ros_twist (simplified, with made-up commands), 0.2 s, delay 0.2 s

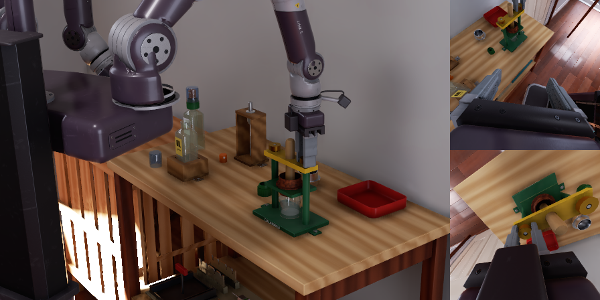R 421 -346 176, 3 0 -100, 61 79 2, 27. L 282 8 285, 17 -66 -73, -98 -18 -7, 94. Base. Camera -990 -1099 813, 77 53 -36, 56 -83 -3

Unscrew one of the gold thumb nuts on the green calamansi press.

right_twist: {linear: {x: 0.000, y: 0.000, z: 0.000}, angular: {x: 0.02, y: -0.01, z: -0.51}}
right_gripper: {position: 0.001}
left_twist: {linear: {x: 0.000, y: 0.000, z: 0.000}, angular: {x: 0.00, y: 0.00, z: 0.00}}
left_gripper: {position: 0.094}
cmd_vel: {linear: {x: 0.000, y: 0.000}, angular: {z: 0.00}}
